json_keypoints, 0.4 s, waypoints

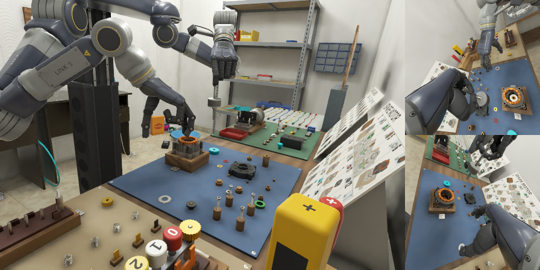R 408 -161 154, 0 0 -100, 58 81 0, 86, tips 15 -4 124, 23 97 126, 7 97 125, -10 40 66, -22 39 60. L 432 30 252, 4 -7 -100, -49 87 -8, 0, tips 18 -36 106, 19 -54 108, 6 -45 63, -10 -43 56, -22 -42 51. Base. Camera 764 -585 332, -49 82 -32, 85 53 6
{"right": {"points": [407.6, -161.3, 273.6, 376.7, -204.6, 153.6, 438.4, -118.1, 153.6], "thumb": [15.1, -3.9, 124.2], "index": [23.4, 97.5, 125.7], "middle": [6.5, 97.4, 125.4], "ring": [-10.0, 40.0, 65.7], "little": [-21.6, 39.3, 59.7]}, "left": {"points": [427.2, 38.0, 371.8, 427.3, 38.3, 251.4, 437.1, 20.9, 253.0], "thumb": [17.9, -35.6, 106.1], "index": [18.8, -53.8, 108.4], "middle": [6.4, -44.6, 62.7], "ring": [-10.1, -43.0, 55.5], "little": [-21.8, -41.6, 50.6]}, "base": [0.0, 0.0, 0.000]}

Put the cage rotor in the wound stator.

{"right": {"points": [407.5, -161.6, 273.6, 376.6, -204.9, 153.6, 438.3, -118.4, 153.6], "thumb": [15.1, -4.7, 124.3], "index": [23.8, 98.2, 125.7], "middle": [6.5, 97.2, 125.4], "ring": [-10.0, 40.0, 65.9], "little": [-21.2, 39.3, 59.1]}, "left": {"points": [369.8, -0.8, 333.4, 369.8, -1.7, 213.0, 379.6, -19.0, 214.8], "thumb": [18.8, -43.5, 102.0], "index": [20.2, -46.2, 103.6], "ring": [-10.2, -43.3, 55.3], "little": [-21.0, -40.7, 51.2]}, "base": [0.1, 0.1, 0.000]}
